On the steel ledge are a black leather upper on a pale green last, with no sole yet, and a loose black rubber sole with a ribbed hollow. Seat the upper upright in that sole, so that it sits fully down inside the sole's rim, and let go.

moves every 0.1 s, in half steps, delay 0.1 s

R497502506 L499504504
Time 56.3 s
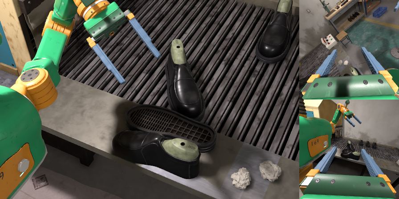C546 R449673343526506596597496474080e391697298 L487654421558549435419533452080e430669480

L500518511502496504500
L502542518502492510500
L505570527502486515500
L508592535505480521500
L509602541507476525500
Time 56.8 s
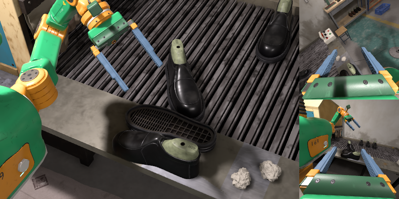C546 R449673343526506596597496474080e391697298 L489668426559557442421525444080e422673480

L507606542508476527500
L507604542508476527500
L507604542509474528500
L507604542509474528500e507486501
L507604539508476527500
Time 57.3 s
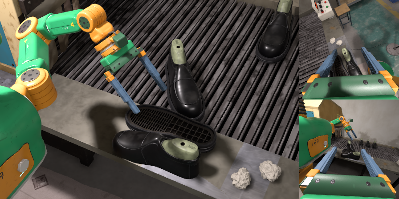C546 R449673343526506596597496474080e391697298 L491697436554574460431511428080e414673478

L507604539508476527500
L506604538508476527500
L503596532508476524500
L501584528508480521500
R497500503 L501564523505484515500e543496507
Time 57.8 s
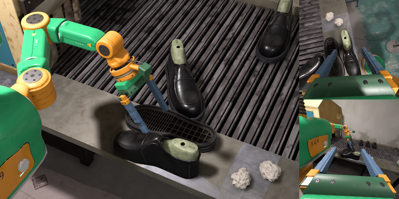C546 R449673343526506596597496474080e391697298 L493723444542587475446501416080e419669480

L499546516503488511500e536500506
L499526510502494507500e530500503
hold
hold
L499502504
hold
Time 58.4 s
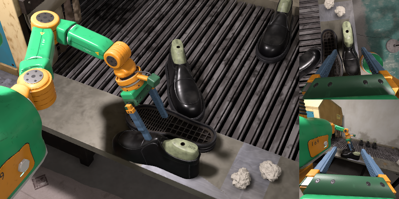C546 R449673343526506596597496474080e391697298 L493729445538590478450500413080e422669480

L500516506500498500500
L504536507
L507552507500498500500
L506562505500496500500
L506566505
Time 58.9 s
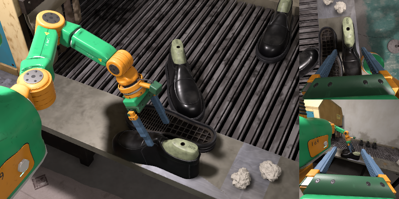C546 R449673343526506596597496474080e391697298 L494740446538590479452500412080e426670480

L504568504
L503560503e539516496
L503550503
L503536503
L500526503
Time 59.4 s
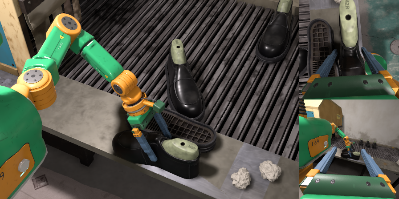C546 R449673343526506596597496474080e391697298 L496755445539590479452500412080e434672479

L499516504
hold
hold
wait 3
L502504507
L502504507500498500500
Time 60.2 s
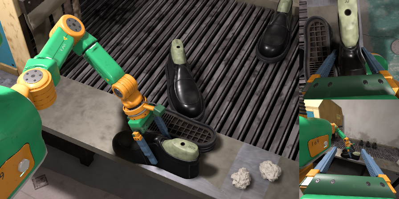C546 R449673343526506596597496474080e391697298 L495756445539590479452500412080e436673479

hold
hold
L499502504500500500460
L499502504500500500460
L500502506500500500460
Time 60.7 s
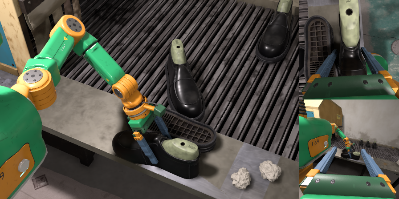C546 R449673343526506596597496474080e391697298 L496757446539590480453501412068e436673479

L500502506499500501490
L500502506499500501490
L499498504500500500490
L499490504
L499474501
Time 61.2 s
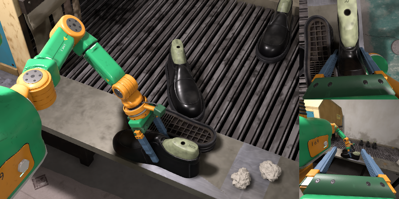C546 R449673343526506596597496474080e391697298 L496756446539590480453501412068e435673479

L497458500499502499500
L497454500
L497456503
L500458506
L500468506
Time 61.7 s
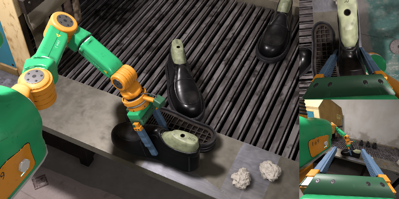C546 R449673343526506596597496474080e391697298 L495746446538590480453500412068e429670480

L499484504
R496502504 L499494504
hold
hold
L499498507
L508496524503500497500
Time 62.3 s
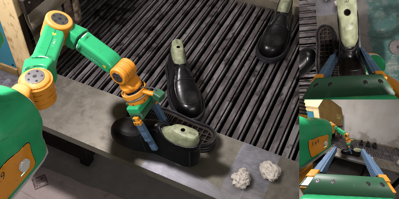C546 R449673343526506596597496474080e391697298 L496743446539590480453500412068e429670480

L519494545507500493500
L528496567508500488500
L534496581509500487500
L532500577511498488500
L526506566511498491500
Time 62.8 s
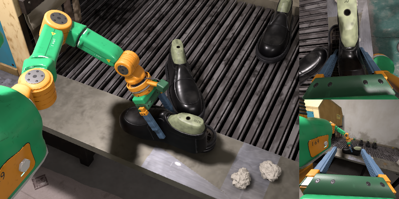C546 R449673343526506596597496474080e391697298 L503743461546588486453510413068e429669480

L519512550505500494500
L513516534e521510498
L505516518e518512498
L499514507
L493508499
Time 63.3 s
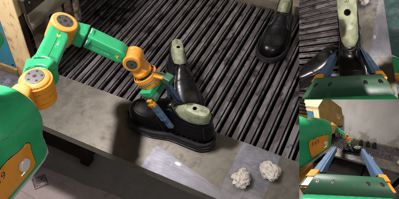C546 R449673343526506596597496474080e391697298 L507747470549587489453515413068e432672480

L491502495
L493500493497500500500
L494500497493500502500
L497504503489500506500
L500508506486502509500
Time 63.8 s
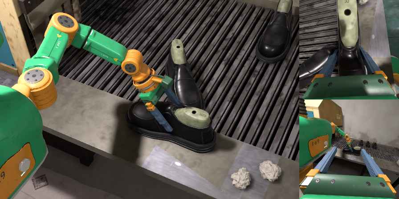C546 R449673343526506596597496474080e391697298 L506748468548587486453512412068e432672480

L503508508485502508500
L503510508487500505500
L503506508494498503500
hold
hold
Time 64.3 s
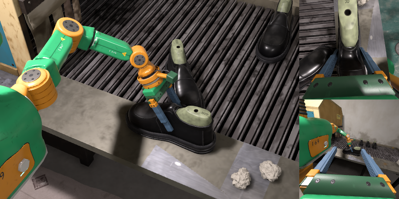C546 R449673343526506596597496474080e391697298 L506750468542588477452500412068e435675479

L500508506
L502514504
L503516503
L503518503
hold
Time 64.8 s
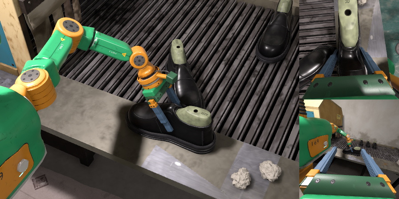C546 R448673343526506596597496474080e391697298 L506750469543587478453501412068e436675479

L504516501
L504518501
hold
hold
hold
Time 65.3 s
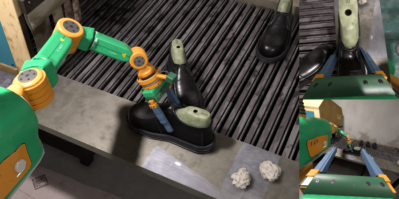C546 R448673343526506596597496474080e392697298 L506751468543587478453501412067e437675479

L503510503
L502500504
L500492506
L499486504
L496486504
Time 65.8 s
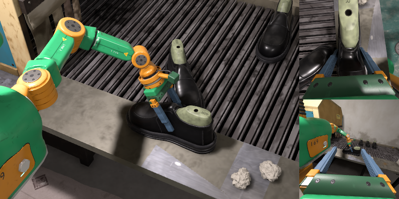C546 R450673344526506596597496474080e391697298 L507750469542588477453499412067e435674479

hold
hold
hold
L499504504
L500512503500500500513
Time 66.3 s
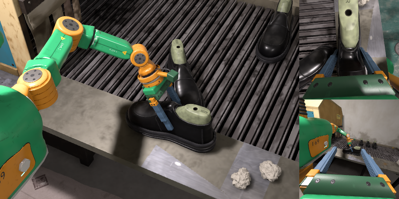C546 R449673343526506596597496474080e391697298 L507750469542588477453500412067e435674479

L499508504
L496504504
hold
L500504506
L499488504
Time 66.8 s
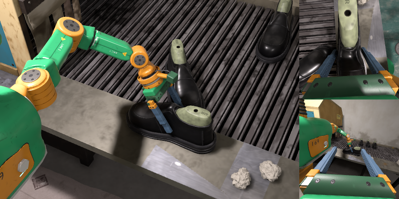C546 R449673343526506596597496474080e391697298 L507750469542588477453500412080e435674479

L494468503
L485444502500502500500
L476424502
L469418501e459480503
L467422500e460486501
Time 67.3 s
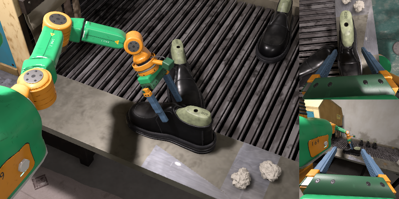C546 R449673343526506596597496474080e391697298 L502733468542588477452500412080e426670480

L472436501
L479452502
L489476503
L496496502500502500500
L500502503
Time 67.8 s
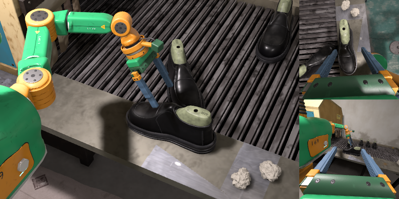C546 R449673343526506596597496474080e391696298 L497721467542588477452500412080e420667480

hold
hold
hold
hold
hold
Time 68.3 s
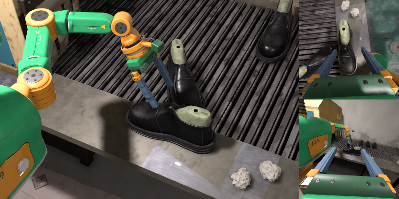C546 R449673343526506596597496474080e391696298 L497721467542588477452500412080e420667480

hold
hold
hold
hold
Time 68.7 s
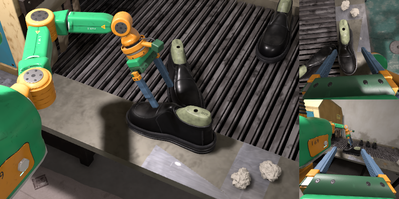C546 R449673343526506596597496474080e391696298 L497721467542588477452500412080e420667480

hold
hold
hold
hold
hold
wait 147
done
